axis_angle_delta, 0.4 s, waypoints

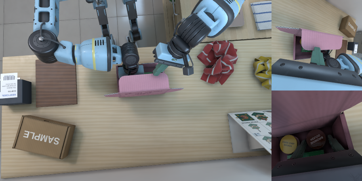R 573 -10 18, 49 -5 -87, -11 -99 0, 74. L 568 85 226, 29 -46 -84, -26 -88 39, 0. Base. Camera 695 -34 860, -12 4 -99, 21 98 2

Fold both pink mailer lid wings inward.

right position: -0.3 0.1 -1.0; rotation: -0.10 0.99 -0.04 1.6; gripper: 7.4
left position: 0.5 0.0 -3.1; rotation: -0.09 -1.00 -0.01 6.9; gripper: 0.0
base: 0.0 0.0 0.0
